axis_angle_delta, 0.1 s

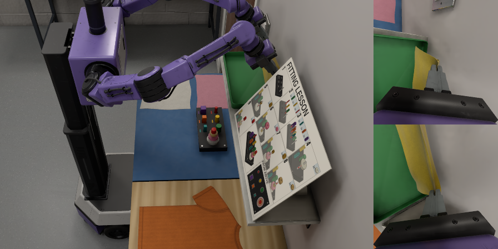R 688 -231 499, 65 -1 -76, 76 0 65, 2. L 687 -32 500, 65 1 -76, 76 0 65, 2. Base. Camera 319 -1231 1367, 4 66 -75, 100 -4 2

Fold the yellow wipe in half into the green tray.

right position: 0.1 0.0 -0.2; gripper: 0.2
left position: 0.2 0.0 -0.2; rotation: 0.40 -0.86 0.32 0.1; gripper: 0.1
base: 0.0 0.0 0.0
